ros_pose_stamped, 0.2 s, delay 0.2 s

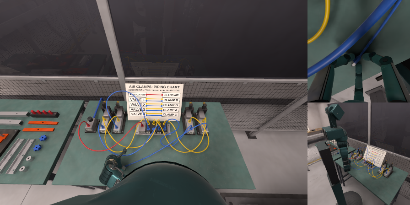R 211 272 15, 0 0 -100, -82 -57 0, 24, tips 0 -20 152, 18 10 152, -18 10 152. Base. Head 13 51. Camera 104 17 869, 61 14 -78, 22 -97 0
pose: {position: {x: 0.2114, y: 0.2716, z: 0.0147}, orientation: {x: 0.887, y: -0.462, z: 0.001, w: 0.000}}
gripper: {position: 0.0245}
thumb: {thumb_x: 0.0000, thumb_y: -0.0204, thumb_z: 0.1517}
index: {index_x: 0.0179, index_y: 0.0103, index_z: 0.1518}
middle: {middle_x: -0.0178, middle_y: 0.0103, middle_z: 0.1517}
base: {forward: 0.0000, left: 0.0000, turn_left: 0.000}
head: {pan: 0.225, tilt: 0.889}

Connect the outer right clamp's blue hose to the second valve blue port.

pose: {position: {x: 0.2113, y: 0.2715, z: 0.0154}, orientation: {x: 0.887, y: -0.462, z: 0.001, w: 0.001}}
gripper: {position: 0.0091}
thumb: {thumb_x: 0.0000, thumb_y: -0.0140, thumb_z: 0.1493}
index: {index_x: 0.0098, index_y: 0.0058, index_z: 0.1482}
middle: {middle_x: -0.0098, middle_y: 0.0058, middle_z: 0.1481}
head: {pan: 0.227, tilt: 0.889}
